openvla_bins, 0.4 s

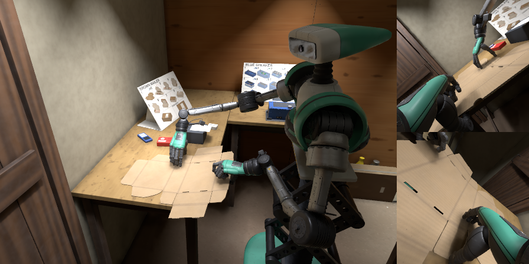R -82 134 1368, 3 86 51, -24 50 -83, 89, tips 15 -5 124, 21 99 125, 4 98 124, -12 99 122, -28 98 106. L 96 201 1165, -45 71 54, 84 54 -1, 27, tips 17 -18 106, 17 -76 108, 6 -44 74, -10 -40 66, -22 -39 60. Base. Camera 1572, -1 -89 -46

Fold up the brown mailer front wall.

128 128 128 128 128 128 237 128 128 128 128 128 128 128 128 128 128 128 128 128 128 128 109 87 111 123 134 117 70 128 128 128 128 128 128 128 128 128 128 128 128 128 128 128 128 128 128
